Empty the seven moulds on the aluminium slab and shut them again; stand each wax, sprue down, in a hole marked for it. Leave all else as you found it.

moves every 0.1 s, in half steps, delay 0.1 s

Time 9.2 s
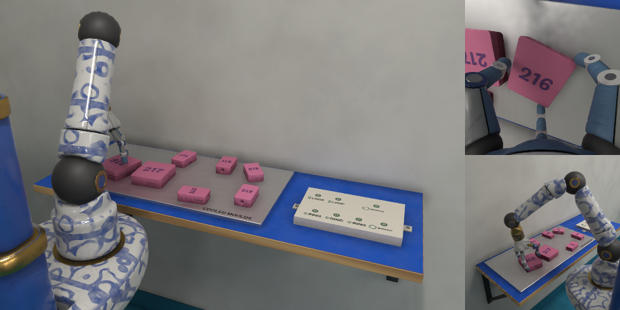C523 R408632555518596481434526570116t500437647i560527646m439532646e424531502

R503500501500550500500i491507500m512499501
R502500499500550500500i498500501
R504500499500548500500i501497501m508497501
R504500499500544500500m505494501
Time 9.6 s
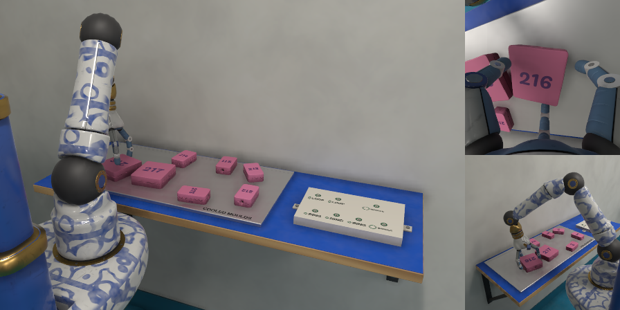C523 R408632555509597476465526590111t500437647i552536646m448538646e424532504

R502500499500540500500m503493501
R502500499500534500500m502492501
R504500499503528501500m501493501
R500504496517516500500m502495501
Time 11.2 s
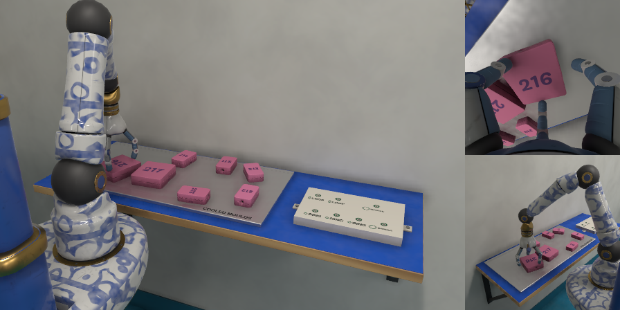C523 R409632554500600500501500600104t500439645i551529647m448530646e423524489

Rt500502501i499499500m502499500
Rt500512501i487493499m515491500
R499520503511498500500t500522500i474485496m528484497
R499520503513498499500t500530498i468481492m536479493
R498520501520498501500t500527499i481489496m530482495
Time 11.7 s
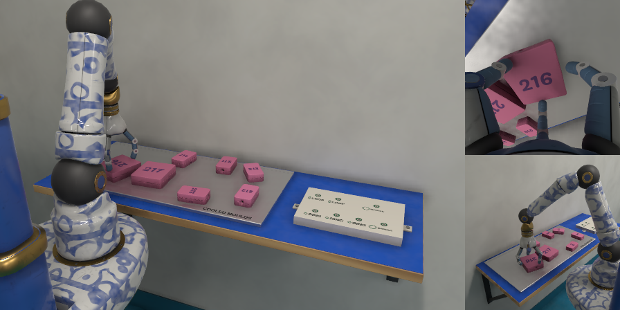C523 R409632554500600500502500600092t500440645i538522646m450529646e423524489

R498520501524498501500t500522500i494496499m523486497
R498520505528496500500t500517501i498499500m518489499
R498524512530496499500t500514501i502501500m514490499
R499526513532498498500t500512502i507504501m510492500
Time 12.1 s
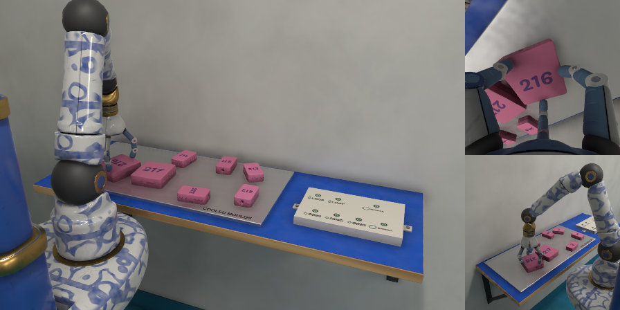C523 R409632553500600506502494600085t500440645i531518645m452530646e422523486

R500528517532498500500t500505503i517510502m490505501
R500528517532500500500i515509501
R501530513t500510504m491505500
Rt500517504
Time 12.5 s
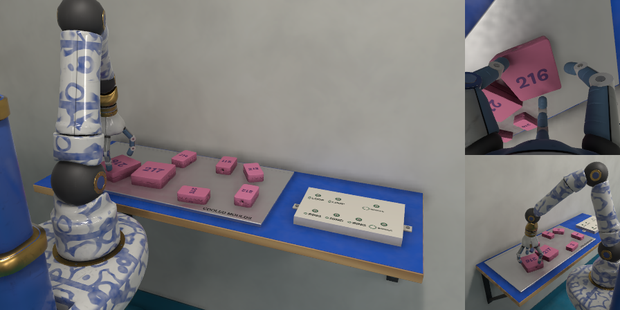C523 R409630555499599515500485599091t500435644i541524647m458524647e421521482

Rt500521505
Rt500526504
Rt500529504
R500502504500500500500t500533503
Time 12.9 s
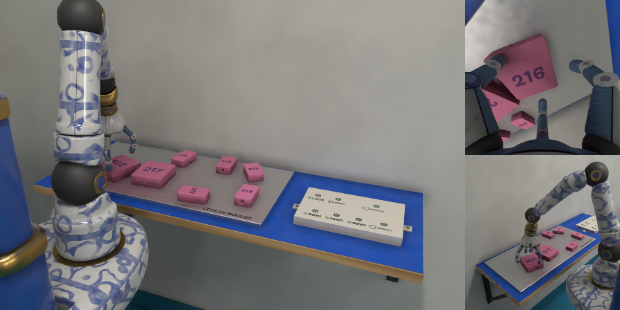C523 R409629556499598518499482598105t500428644i548528647m452528647e421521482

Rt500537503
Rt500507500
Rt500489499
Rt500485499
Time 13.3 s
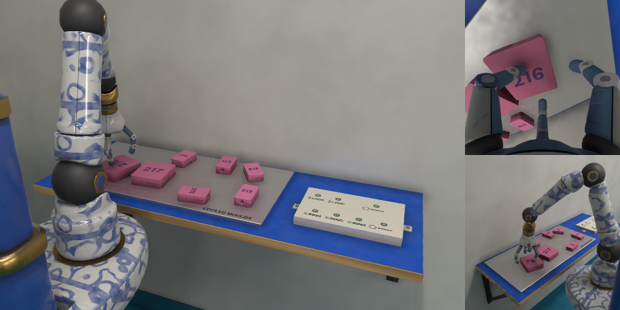C523 R408630557499599513499487599084t500460648i548528647m452528647e421522483

Rt500488499
Rt500490499
R500502500500500500500t500492499
Rt500493499
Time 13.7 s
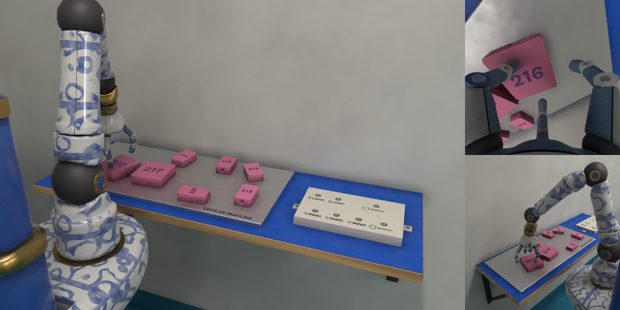C523 R408629557499598517499483598093t500447647i548528647m452528647e421521482

Rt500495500
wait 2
Rt500498501
Rt500499501
hold
Rt500499500
Rt500499500
Rt500500499
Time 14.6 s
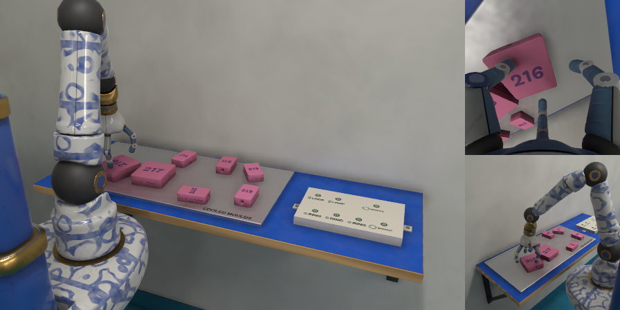C523 R408629557499599517499483599096t500443647i548528647m452528647e421521482

Rt500501500
R499500498502500499500
R499490492504502499500
R500476483502504499500
R501462474489502500500t500501500
R501454470478500500500
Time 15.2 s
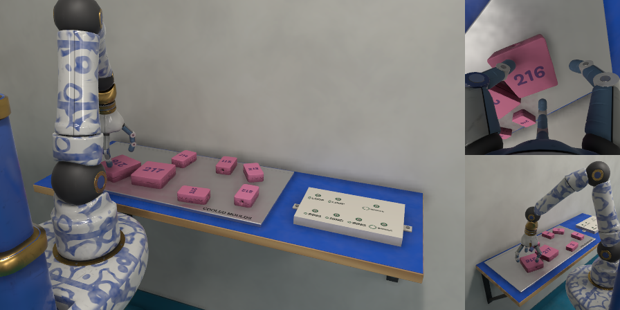C523 R408627555500598518501482598095t500444647i548528647m452528647e420520478

R499456464476500499500
R500460455478500500500
R500470451481500501500
R500480457485500500500
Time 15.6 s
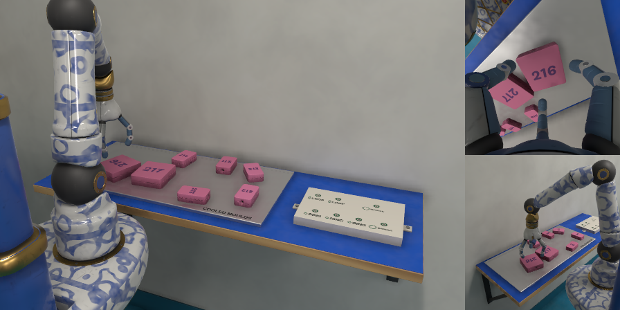C523 R408618547500600503501497600095t500444647i548528647m452528647e419519474

R501490474
hold
hold
hold
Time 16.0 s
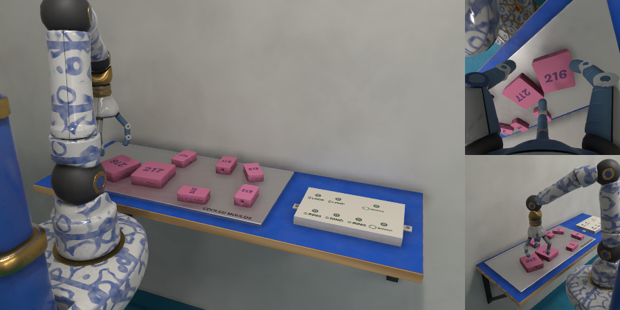C523 R408615540500600497501503600095t500444647i548528647m452528647e418518470

R501508523504500500500
R500518545511500500500
R500530549517500500500
R500536543522500500500
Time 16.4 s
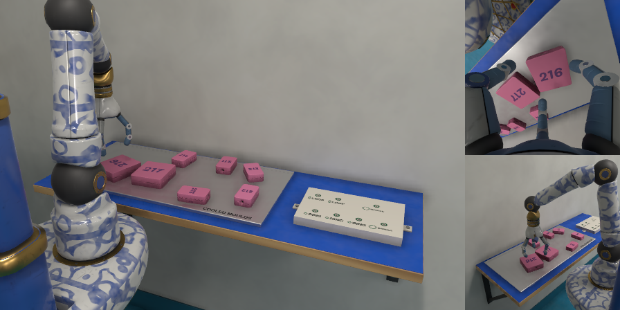C523 R408617545500600500501500600095t500444647i548528647m452528647e419519474

R500542539524500501500
R501550534524500501500
R501556530511500500500
R499556526497500499500
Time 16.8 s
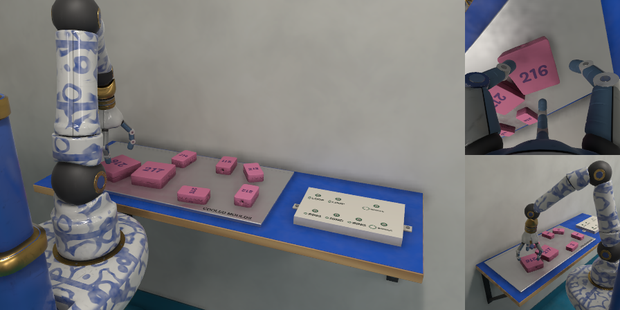C523 R408626555500599516501484599095t500445647i548528647m452528647e420520478

R500538517
R501532508500500500500
Rt500504502
Rt500505502
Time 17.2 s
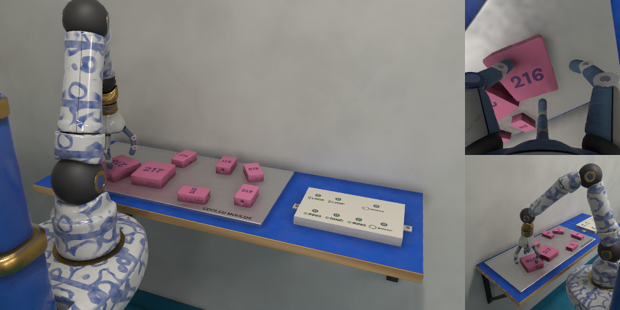C523 R408631557500600509500491600097t500441645i548528647m452528647e422523487

Rt500503503i502501500m497501500
R501522504t500496503i507504500m492504500
R501512504t500490503i512507500m488507500
R501480502t500482501i515508500m485509500
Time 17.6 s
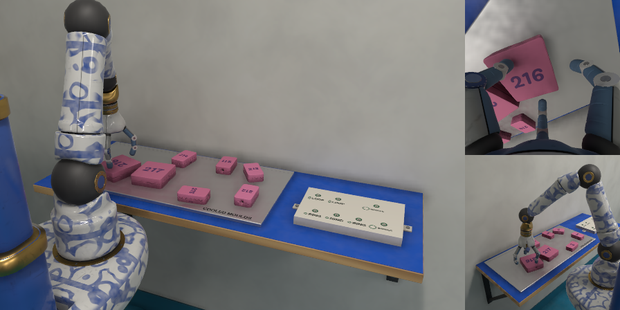C523 R408631558500600507501493600101t500441646i550529647m450529647e422524488

R500448500t500479500i515508500m486509500
R500448500t500488499
R500476500t500494499
Rt500499500m499500500
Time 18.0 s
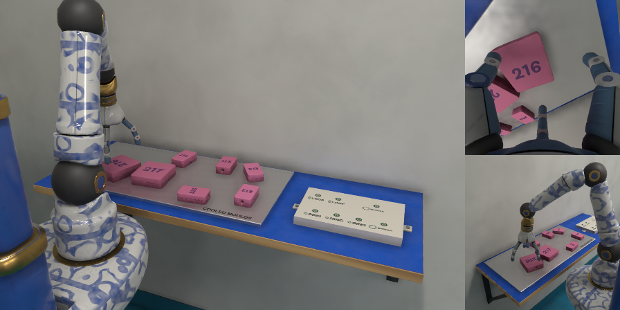C523 R408624558500599512501488599139t500421647i567538647m434539647e421521482

Rt500500499
R501496497502498499500t500502500
R502486495493480494500
R505474491485462489500
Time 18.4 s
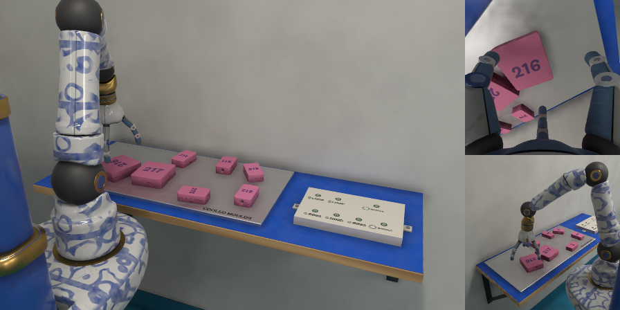C523 R408623558500599514500486599142t500420647i569540647m431540647e421521481

R505476491479448485500
R505484490474440484500
R505492490473438487500
R505498491472438489500
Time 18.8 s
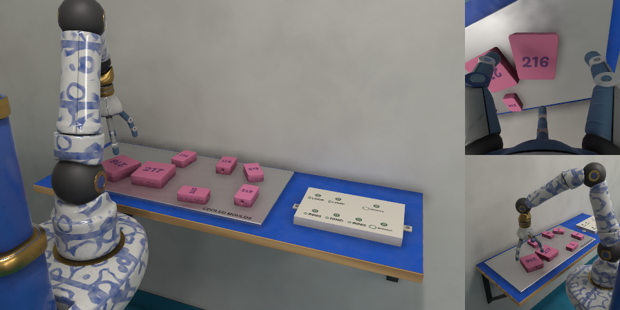C523 R409618556508600500464503593142t500421647i569540647m431540647e421522484

R505508490471444492500
R505516490474454495500
R504512494484472498500
R501506497
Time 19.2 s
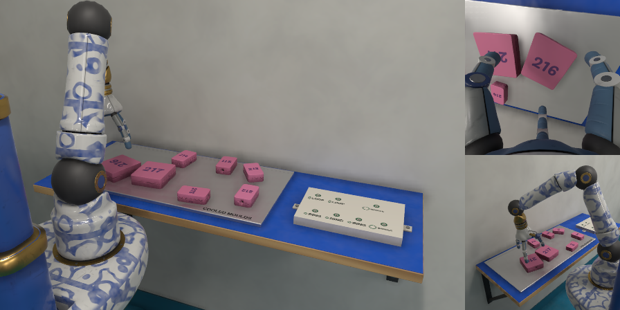C523 R411619553517597485430523568142t500421647i569540647m431540647e422525492

hold
hold
R500524500
R500548500
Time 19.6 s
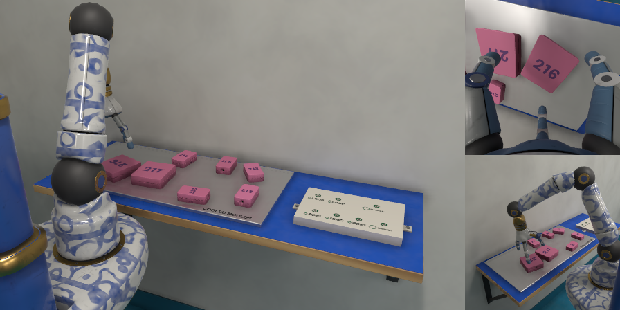C523 R411620553518597484427525564142t500421647i569540647m431540647e423526493

R500554500
R500542500
R499530498
R500518500
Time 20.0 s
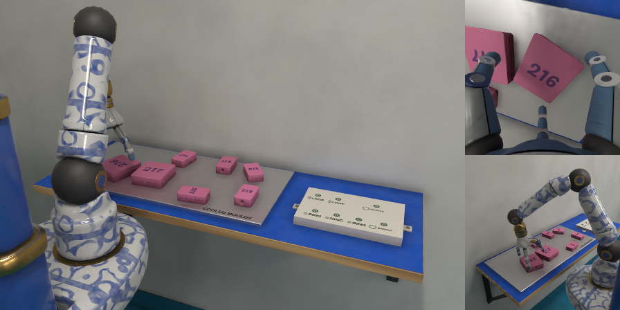C523 R411630553518597484427525564142t500421647i569540647m431540647e423528498

R500508500
hold
hold
hold
Rt500505500i496498500m505497500
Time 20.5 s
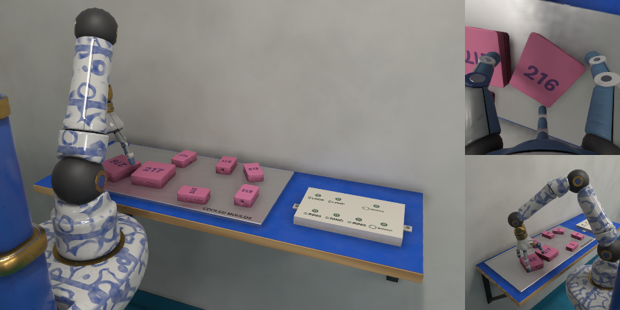C523 R411633553518597484427525564142t500421647i569540647m431540647e423529499

R500500500499500498500t500511500i491495500m510495500
R500500500500500500500t500511500i490495500m510494500
Rt500509500i491495500m509495500
Rt500505500i502502500m499500500
Rt500502500i499500500m501500500
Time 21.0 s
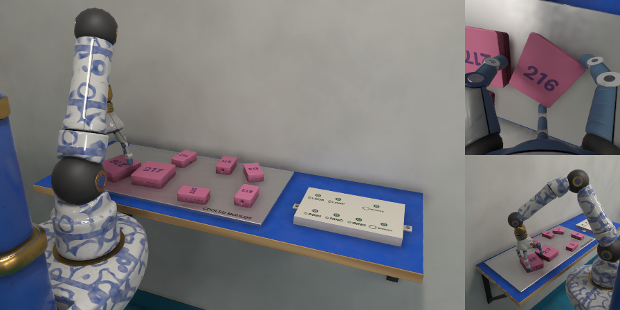C523 R411633553518597484427525564123t500432647i562535647m440534647e423529499

Rt500498501i490495502m510495501
Rt500507502i476487502m523487501
Rt500519502i464480500m534480499
Rt500520501i463480499m536481498
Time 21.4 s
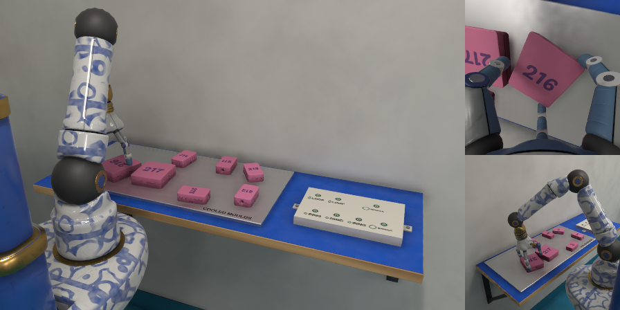C523 R411633553518597484427525564115t500438649i561532647m442530647e423529499

Rt500514500
R501498497503500501500
R503502497511500513500i463490498m536491497
R505506496523500525500t500499500i465491498m534492497
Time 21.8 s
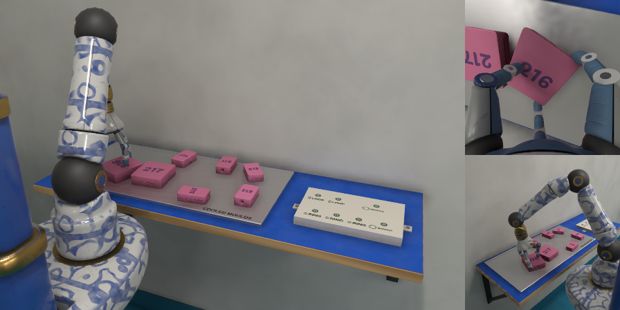C523 R411633553517597485427523564098t500455649i560523648m442521647e423529498

R506508493528500532500t500476498i497505499m501506499
R505518496528500532500t500479498i496506499m501508499
R504524499520500522500t500477497i495508498m502510498
Rt500475498i492509499m505511499
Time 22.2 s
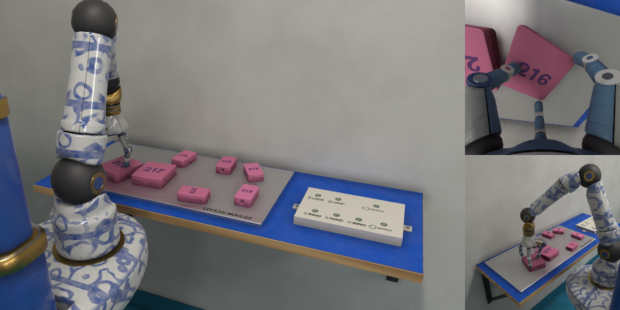C523 R411632553500600502425499566100t500452646i558527647m443526647e426524488

R505526496t500472499i497505500m502505500
R505526496504500509500t500471499i499502500m501502500
Rt500468499
Rt500466498i501499500m500499500
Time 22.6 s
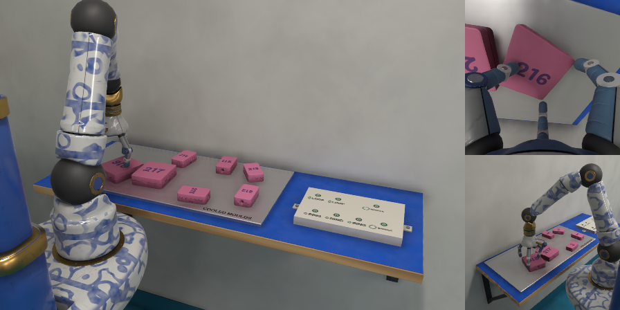C523 R411632553499600502425497566101t500450644i554532646m445533646e427523487

Rt500465498
R508524493
R510514492t500464496i505503500m495502500
R510502492t500459493i510505500m491505500
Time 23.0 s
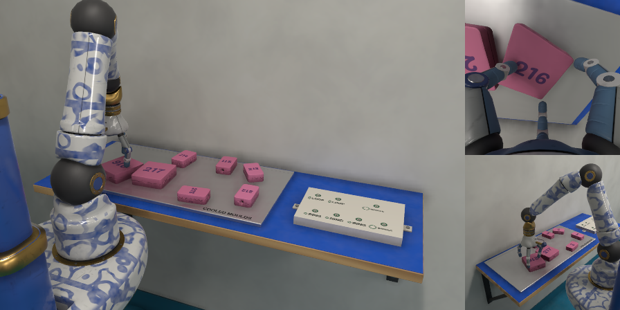C523 R410632553499600502425498566103t500447646i554532646m445532646e426523487

R506484498t500471492i514508500m487507500
R502464499503500503500t500494500i512506500m490506500
R512454491495500493500t500508506i506503500
R524452478482500481500t500513507i501501500
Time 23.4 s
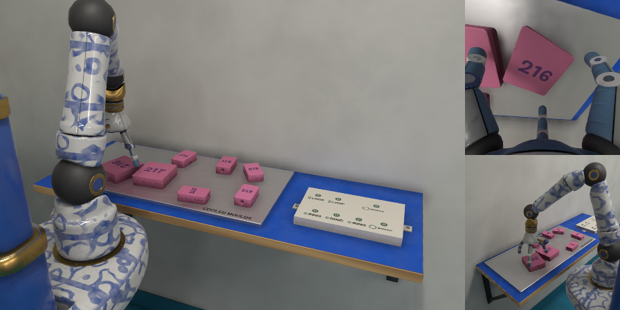C523 R412627552497600503425496566142t500407641i569540646m432539646e427522483

R535470469474500472500t500510504i499500500
R539494468470500469500
R525504477480500476500
R510502492t500501500
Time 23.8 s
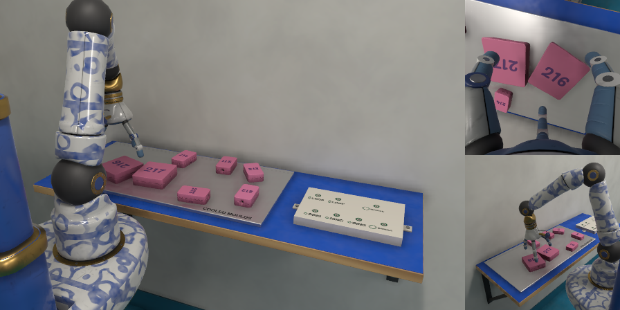C523 R420622545516598486427521565142t500420646i569540646m431540646e425522484

hold
hold
R500516500
R499532498
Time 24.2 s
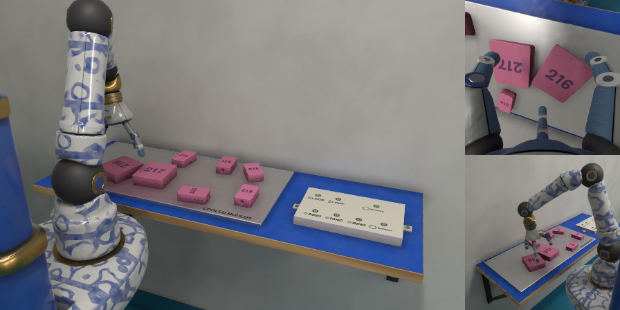C523 R420623544518597484427524564142t500420646i569540646m431540646e424523485

R500538500
R500538500
R500530500
R502518499
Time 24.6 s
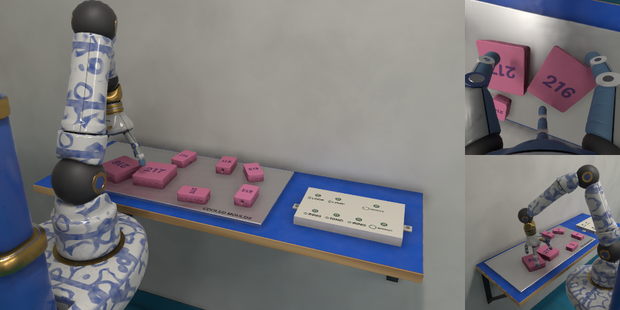C523 R420631544519597484427525564142t500420646i569540646m431540646e425524489

hold
R500502500
hold
hold
Rt500503500i497498500m503498500
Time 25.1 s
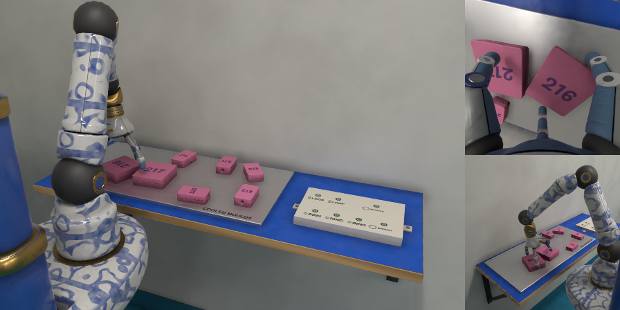C523 R421632544518597484427524564142t500420646i569540646m431540646e426525491

R500500500497500499500t500509500i492495500m508495500
Rt500512500i489494500m511494500
R500500500501500502500t500510500i491495500m509495500
Rt500506500i501501500m504497500
R500498500500500500500t500496501i495497502m504498501
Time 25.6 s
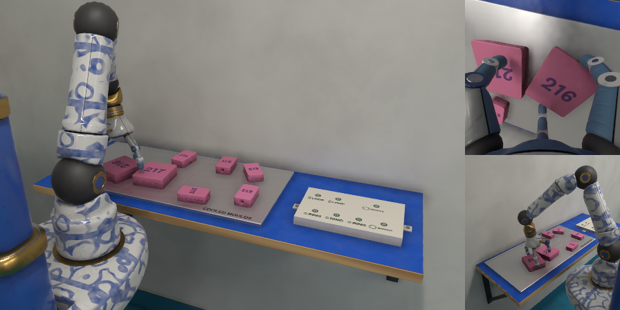C523 R420633544519597483427525564124t500431647i562536646m440535646e426525491

R498498501t500503502i483491502m516491502
R495498504t500514503i470483501m528484501
R493498505t500523501i462480498m536480498
R492498507t500518501m536483498
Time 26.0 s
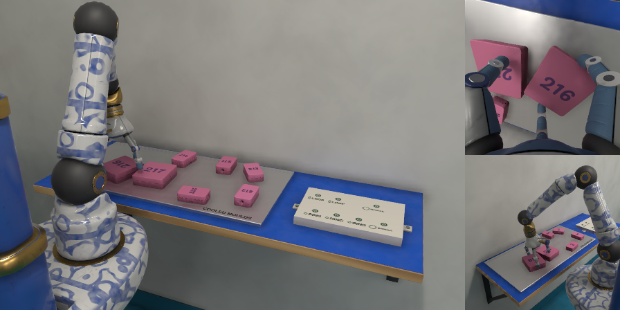C523 R420633545519597483427525564115t500437649i560530647m441530647e426525492

R490498508
R489498511t500501500i467491499m534492498
R486498514t500477497i500506499m500508499
R484498515t500481497i499507499m500510499
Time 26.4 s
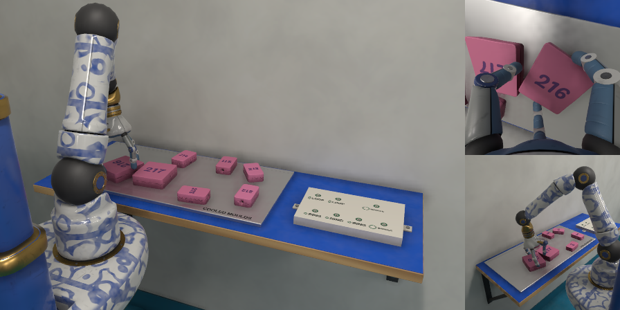C523 R418633546519597483427525564099t500454650i559523647m441520647e426526493

R487498510i498508499m501510499
R493498505i496506499m503507499
R497498503i494506500m505507500
Ri493506500m507507500
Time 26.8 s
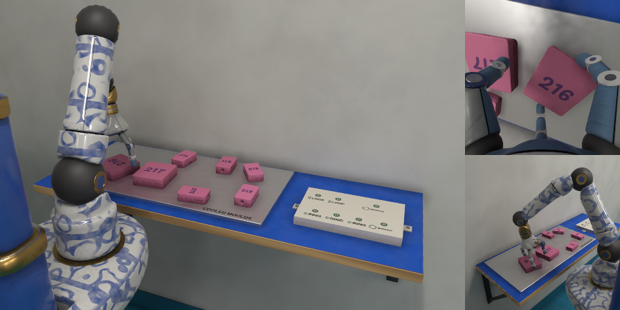C523 R415633549519597483427525564118t500435647i561531646m439531646e425527495

Ri492505500m508505500
Ri492503501m509503501
Ri491501501m510501501
Rt500496500i493501501m507501501
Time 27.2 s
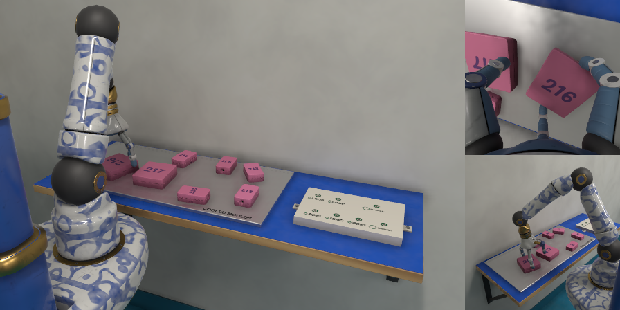C523 R415632549519597483427525564122t500435647i560537645m440537645e425527495

Rt500491500i498503502m502503502
Rt500490500i504506502m496506502
Rt500492500i506507502m495506502
Rt500493500i506505501m495505501
R497500503503500501500i504499500m496498500
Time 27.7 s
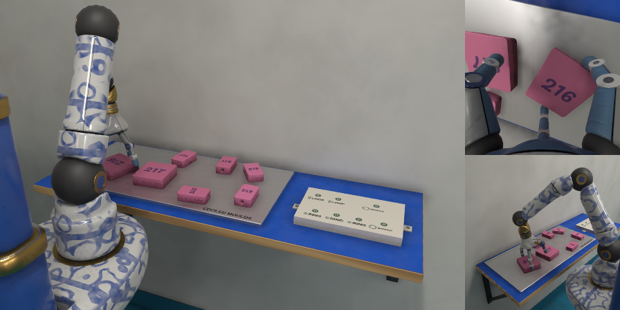C523 R415632549518597484427525564134t500426647i563541647m437542647e425527495

R491502510503498503500i502496500m498496500e508502503
R485502517508498510500
R482506520515498516500
R481508516520500522500
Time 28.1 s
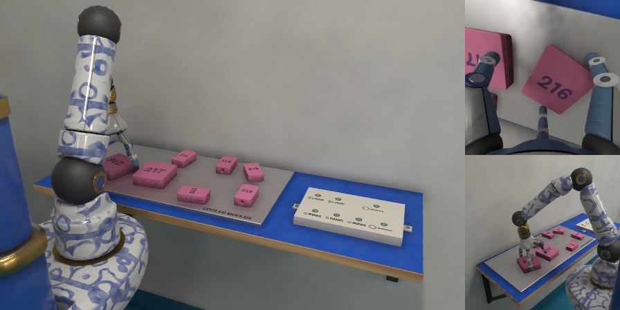C523 R413633551515598487426520564142t500420647i568541647m432540647e426528496

R482508514520500524500
R488506509517500521500
R493506505514500518500
R499502503509500512500
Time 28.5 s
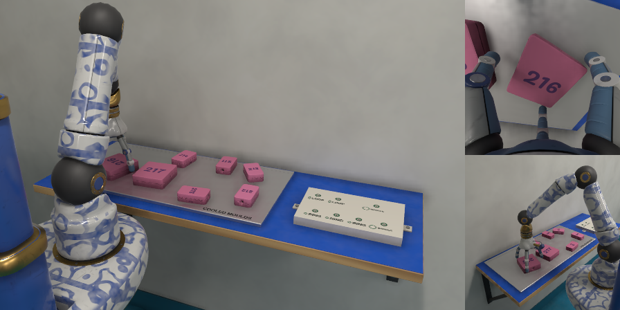C523 R409635555500600500424500565142t500420647i568540647m432540647e429526491

hold
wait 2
Rt500502500
Rt500508500i495497500m505497500
Rt500512500i491494500m509494500
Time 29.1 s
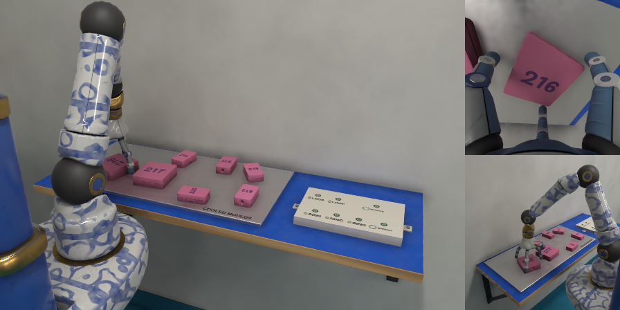C523 R409635555495600504424493565142t500421647i568540647m432540647e430525490

Rt500511499i491495499m509494499
Rt500508500i492495499m508495499
Rt500505500i503502500m498501500
Rt500504500
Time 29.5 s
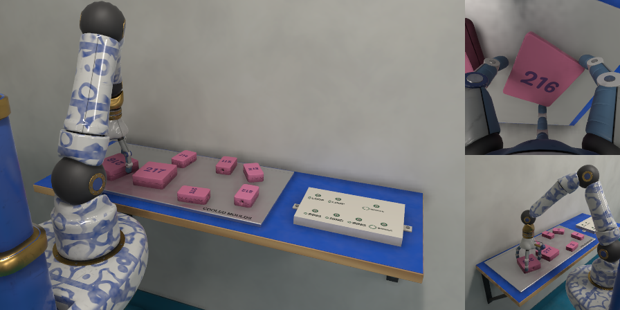C523 R409635555495600504424493565121t500434646i561535646m440534646e430525490

Rt500505500
Rt500506500m499501500
Rt500506500
Rt500495501i497498501m503499501
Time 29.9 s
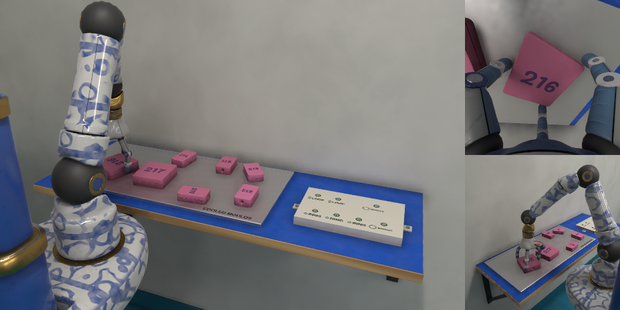C523 R409635555495600504424493565122t500440647i565538647m437536647e430525490

R500500500t500502501i487492503m513493502
Rt500513500i474485503m526485502
Rt500524498i465480500m535480499
R502500499500502500500
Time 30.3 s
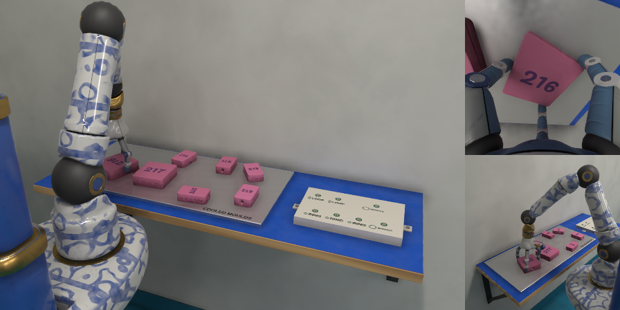C523 R409635555495600504424493565114t500441647i561534648m441533648e430525490

R503500497500510500500t500520499i466482500m534482499
R505500496500520500500
R503500497500530500500i465483500
R501500497500538500500i465484500
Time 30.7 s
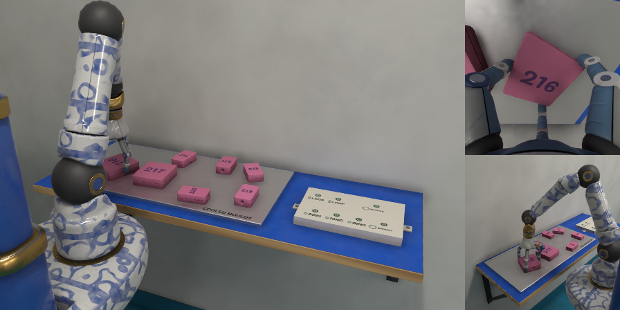C523 R409635555495600505429493570113t500442648i561533648m442533648e429525489

R499500498500542500500
R500500500500544500500
R498500501499544498500
R498500501499546498500
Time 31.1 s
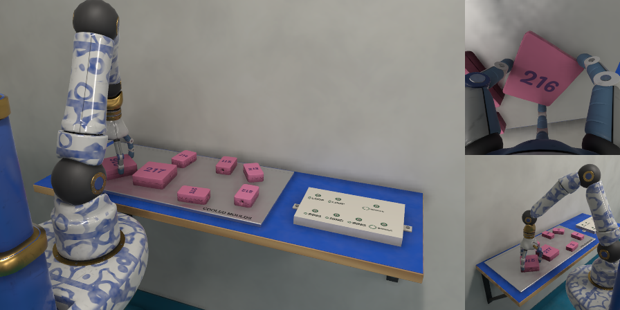C523 R410635555497600506457493590113t500442648i561532648m442533648e427524488

R500502500500544500500i464486500
R500502500500540500500
R500500500500536500500
R500500500500530500500
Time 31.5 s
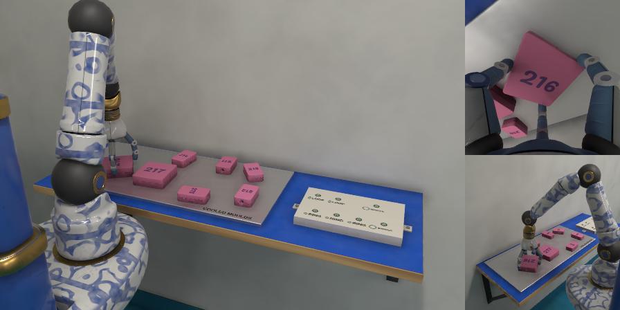C523 R409635555499600507486493599113t500442648i561532648m442533648e424524488

R501500502506520500500
R500500504513508499500
R498500507517502500500
R499502509517502500500
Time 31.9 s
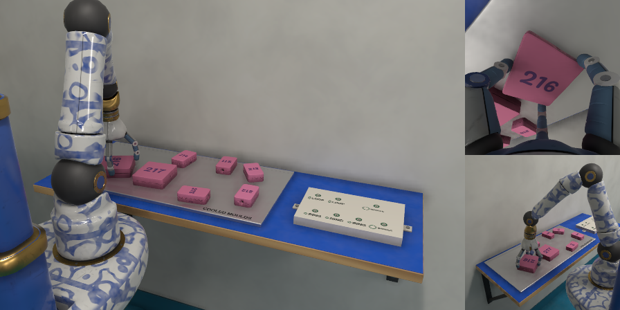C523 R409635555499599512498488599113t500441647i560532648m442532648e423523486

R500504511517502500500t500522499i465488500m533485499
R499504513517500500500
R499502513519500499500
R500498511519500499500
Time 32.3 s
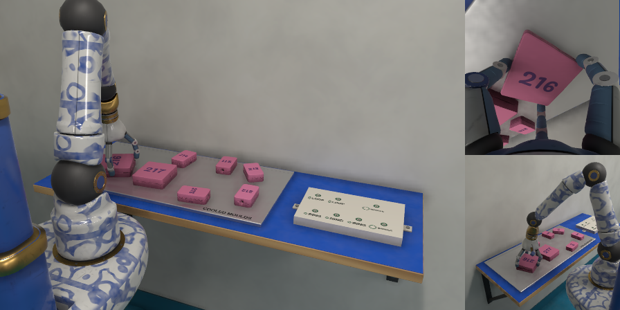C523 R409634556499598521498479598113t500440647i560532648m441530648e422522483

R501492504515500500500
R502490499
R501492497
Rm535486499
